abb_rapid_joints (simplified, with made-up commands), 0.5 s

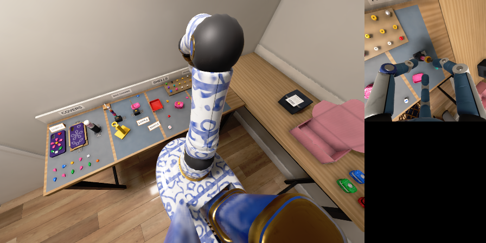R joints 38 14 11 110 -40 45 148, 436 -312 1014, 7 -50 -86, -86 -47 20, 36, tips 0 -26 146, 22 13 146, -23 13 146. Torso joints 504. Base. Camera -4 114 1511, 41 -27 -87, -55 -84 0
MoveAbsJ [37.6,14.1,11.4,110.2,-40.2,44.9,148.0], v10, fine, tool0;
g_MoveTo 35.8;
Set_thumb [0.0,-25.7,146.4];
Set_index [22.5,13.0,146.4];
Set_middle [-22.5,13.0,146.4];
Set_torso [503.6];
Set_base [0.0,0.0,0.0];

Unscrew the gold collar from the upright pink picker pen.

MoveAbsJ [41.7,16.7,11.4,104.5,-28.2,48.0,145.9], v50, fine, tool0;
g_MoveTo 36.2;
Set_thumb [0.0,-25.8,146.5];
Set_index [22.7,13.4,146.9];
Set_middle [-22.7,13.4,146.9];
Set_base [0.1,0.1,0.0];
